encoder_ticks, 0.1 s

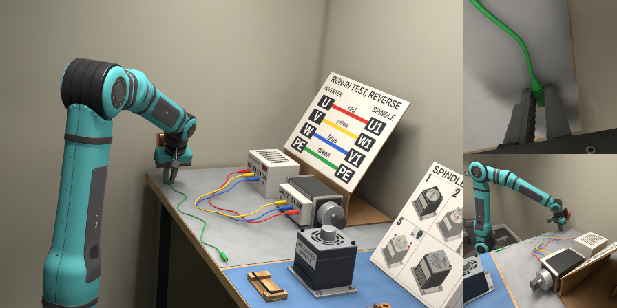R joints -45 5 111 17 48 -48, 501 514 815, 4 35 -93, -99 11 0, 12. Camera -230 -1234 1538, 45 83 -31, 89 -45 8
1534,2106,3312,2244,2598,1497,12

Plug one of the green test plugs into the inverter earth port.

1534,2106,3313,2245,2595,1496,0
